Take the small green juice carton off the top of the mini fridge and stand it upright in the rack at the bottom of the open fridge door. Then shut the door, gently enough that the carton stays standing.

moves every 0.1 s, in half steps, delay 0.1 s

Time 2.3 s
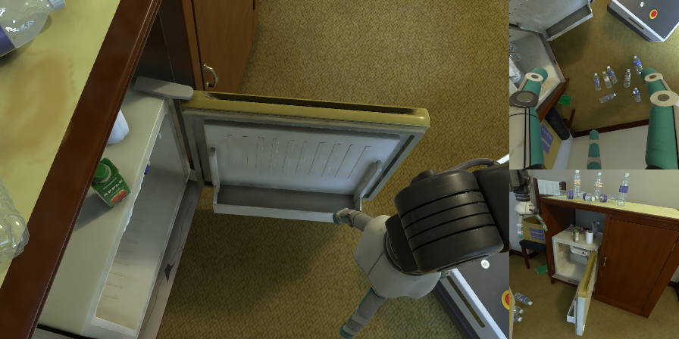C569 R544671278499600500551500414142t500418647i571541647m429541647e568610285

hold
R495500505501506502500t500501500i499499500m501499500
R486500513502514507500t500509503i489493504m511493504
R475498524505526514500t500501500i499499500m501499500
R468498533505534518500t500503499i498499499m502499499
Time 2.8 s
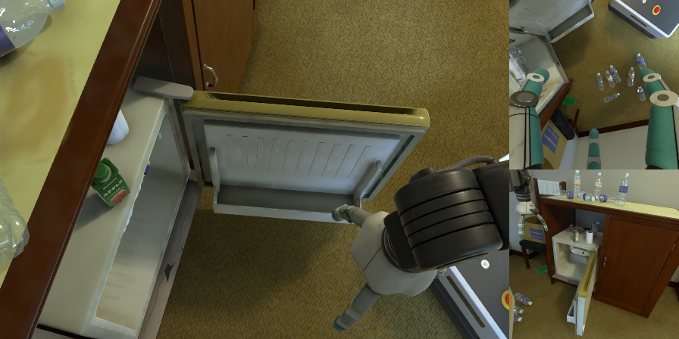C569 R542671279496600501545502411137t500423648i566538648m434538648e568610286

R462496540504540522500t500501498i500501498m500501498
R457494544504546524500t500503499i498499499m502499499
R454490548503550526500t500504500i497498500m503498500
R452488549503550528500t500505500i497498500m503498500
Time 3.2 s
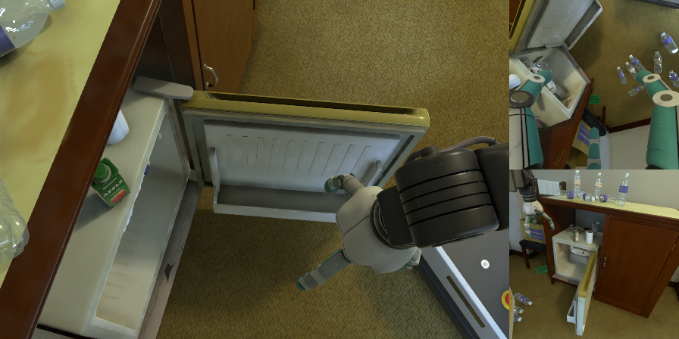C569 R533670288482598507516510402134t500425647i565537647m435537647e568610290

R453484550502548530500i497498499m503498499
R453482550502548532500t500503500i497498500m503498500
R455480550500548531500t500502500i497498500m503498500
R455478552498548531500t500503500i496498500m504498500
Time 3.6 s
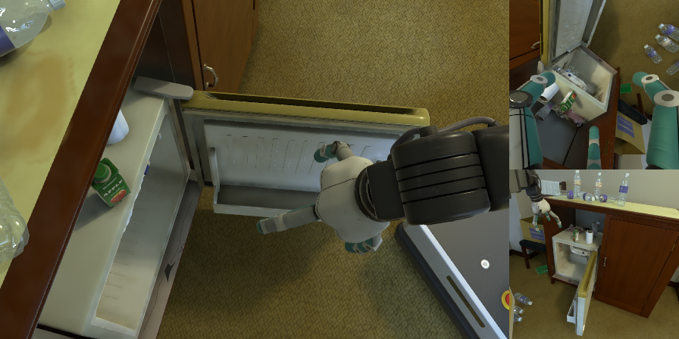C569 R523667298467593517479510403125t500430647i561535647m439535647e568610294

R455476552497546532500
R455474552496546532500t500503500i496498500m504498500
R456472554495546534500t500503500i496498500m504498500
R456470556493546535500t500503500i496498500m504498500
